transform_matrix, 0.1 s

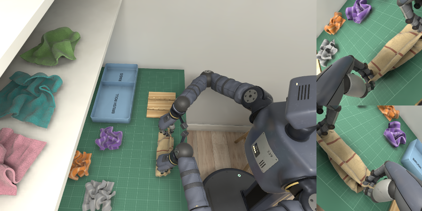R 443 -262 832, -24 -1 -97, 97 4 -25, 0, tips 15 40 124, 24 54 126, 6 54 125, -10 40 64, -22 39 58. L 476 -74 832, -22 9 -97, -90 36 24, 0, tips 15 -41 123, 24 -55 124, 6 -56 125, -10 -41 61, -21 -40 55. Base. Camera 581 355 1840, -8 -62 -78, -99 12 0
right matrix: -0.037 0.969 -0.245 0.443 0.999 0.036 -0.011 -0.262 -0.002 -0.245 -0.969 0.832; gripper: 0.000; thumb: 0.015 0.040 0.124; index: 0.024 0.054 0.126; middle: 0.006 0.054 0.125; ring: -0.010 0.040 0.064; little: -0.022 0.039 0.058
left matrix: -0.369 -0.903 -0.222 0.476 -0.930 0.358 0.088 -0.074 0.000 0.239 -0.971 0.832; gripper: 0.000; thumb: 0.015 -0.041 0.123; index: 0.024 -0.055 0.124; middle: 0.006 -0.056 0.125; ring: -0.010 -0.041 0.061; little: -0.021 -0.040 0.055
base: 0.000 0.000 0.000

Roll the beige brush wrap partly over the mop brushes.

right matrix: -0.037 0.967 -0.253 0.439 0.999 0.036 -0.010 -0.262 0.000 -0.254 -0.967 0.831; thumb: 0.015 0.041 0.124; index: 0.024 0.053 0.125; little: -0.021 0.039 0.059
left matrix: -0.369 -0.901 -0.230 0.472 -0.930 0.358 0.089 -0.073 0.002 0.247 -0.969 0.831; index: 0.024 -0.056 0.125; middle: 0.006 -0.057 0.124
